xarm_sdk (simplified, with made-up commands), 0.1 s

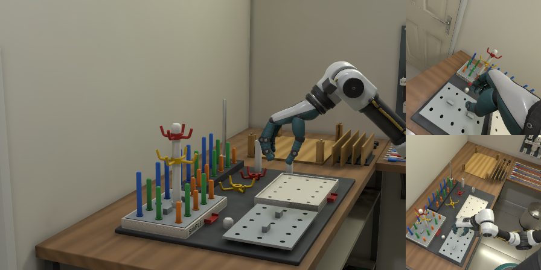R 561 -253 198, 18 16 -97, 94 -33 12, 28, tips 15 26 125, 21 68 126, 4 68 125, -12 69 122, -27 71 109. Base. Camera 785 1041 541, -4 -97 -22, -100 4 0
arm.set_servo_cartesian([561.4, -253.4, 197.9, 173.1, -12.1, 72.3])
arm.set_gripper_position(246)
arm.move_thumb(14.5, 25.5, 124.8)
arm.move_index(21.0, 68.1, 125.6)
arm.move_middle(4.1, 68.4, 125.1)
arm.move_ring(-12.4, 69.0, 121.8)
arm.move_little(-27.5, 71.0, 109.1)
base.move(0.0, 0.0, 0.0)

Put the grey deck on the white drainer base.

arm.set_servo_cartesian([554.6, -282.0, 149.1, 172.2, -12.8, 69.0])
arm.set_gripper_position(248)
arm.move_thumb(14.6, 24.9, 124.8)
arm.move_index(21.0, 68.4, 125.7)
arm.move_middle(4.1, 68.7, 125.2)
arm.move_little(-27.4, 70.9, 109.1)
base.move(0.0, 0.1, 0.0)
